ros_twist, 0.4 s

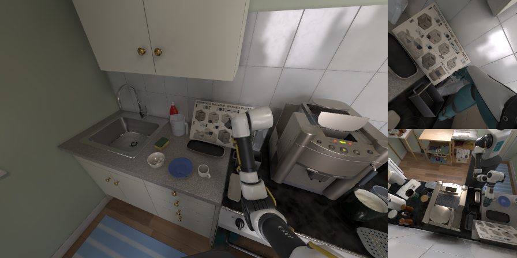R 510 -383 1169, 8 -28 -96, 96 -26 15, 96, tips 15 -11 123, 21 105 125, 4 105 125, -12 105 122, -28 103 103. Base. Camera 67 -37 1576, 79 -14 -59, -18 -98 -1

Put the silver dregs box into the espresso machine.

twist: {linear: {x: 0.025, y: -0.013, z: -0.179}, angular: {x: -0.35, y: 0.42, z: -0.32}}
gripper: {position: 0.096}
thumb: {thumb_x: 0.000, thumb_y: 0.000, thumb_z: 0.000}
index: {index_x: 0.000, index_y: 0.000, index_z: 0.000}
middle: {middle_x: 0.000, middle_y: 0.000, middle_z: 0.000}
ring: {ring_x: 0.000, ring_y: 0.000, ring_z: 0.000}
little: {little_x: 0.000, little_y: 0.000, little_z: 0.000}
cmd_vel: {linear: {x: 0.000, y: 0.000}, angular: {z: 0.000}}
